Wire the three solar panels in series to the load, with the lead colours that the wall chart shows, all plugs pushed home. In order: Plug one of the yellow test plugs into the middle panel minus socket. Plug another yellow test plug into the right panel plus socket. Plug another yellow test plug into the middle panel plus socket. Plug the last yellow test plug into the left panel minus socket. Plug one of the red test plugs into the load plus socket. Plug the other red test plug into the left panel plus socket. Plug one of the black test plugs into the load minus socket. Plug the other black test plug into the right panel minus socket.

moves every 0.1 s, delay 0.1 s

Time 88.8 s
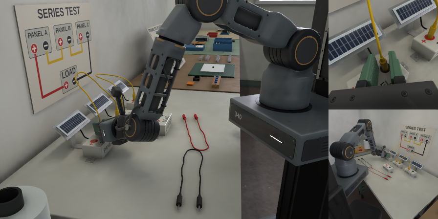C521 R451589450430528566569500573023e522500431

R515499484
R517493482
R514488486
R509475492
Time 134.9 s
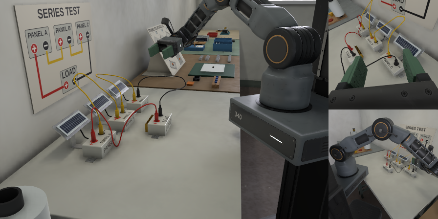C521 R494549547434529431427500569078e559492517

R516489500
hold
R501499500499500500500
hold
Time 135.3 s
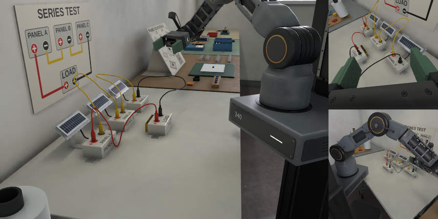C521 R498546547435529430427500568094e562489516

R500500500
hold
hold
hold
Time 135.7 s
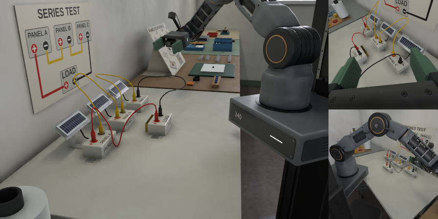C521 R498546547435529430427500568094e562490516

hold
hold
hold
hold
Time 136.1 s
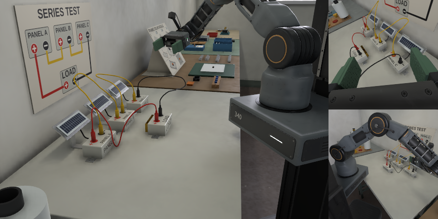C521 R498546547435529430427500568094e562490516

done
